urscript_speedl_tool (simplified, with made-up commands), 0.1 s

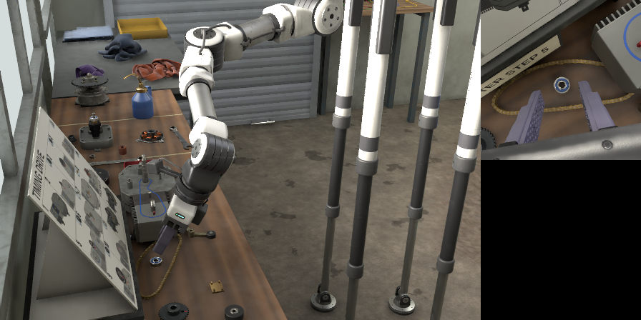R -154 632 941, -47 88 5, 9 0 100, 43. Base. Camera 690, 0 43 90, 100 0 0

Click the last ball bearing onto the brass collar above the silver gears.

speedl(in_tool([0.015, -0.010, 0.054, 0.00, 0.00, 0.00]), a=5)
rq_move(156)
set_base([0.000, 0.000, 0.00])
